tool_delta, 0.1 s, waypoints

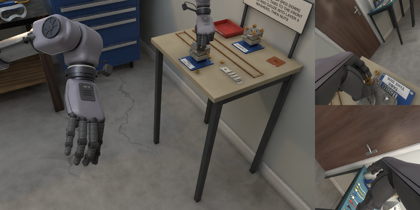R -158 506 439, -36 87 -35, 56 -10 -82, 96, tips 15 -12 123, 26 105 124, 5 106 125, -16 106 122, -40 102 103. L 208 696 1192, 0 100 1, -9 -1 100, 21, tips 15 -29 124, 22 -64 125, 5 -65 125, -11 -40 66, -27 -37 60. Base. Camera 797, 2 66 75, 100 -3 0

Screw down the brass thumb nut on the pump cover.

R500500500t500500500 L500500500501501553497t501495499i500503500m500503499r500500499l500499500 B500500500
